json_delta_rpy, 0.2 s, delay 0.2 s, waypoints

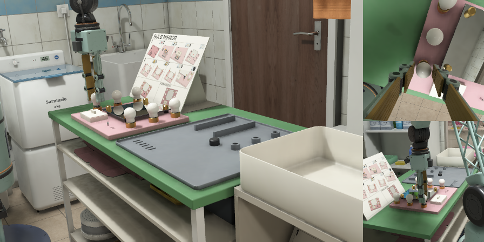R 430 -318 83, 0 0 -100, 18 -98 0, 47. Base. Camera -161 -1902 430, 50 82 -27, 84 -53 -7

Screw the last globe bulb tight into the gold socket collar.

{"arm": {"position": {"x": 0.2, "y": -0.2, "z": -0.2}, "rotation": {"roll": 0.0, "pitch": 0.0, "yaw": 38.7}}, "base": {"forward": 0.2, "left": 0.3, "turn_left": 0.0}}
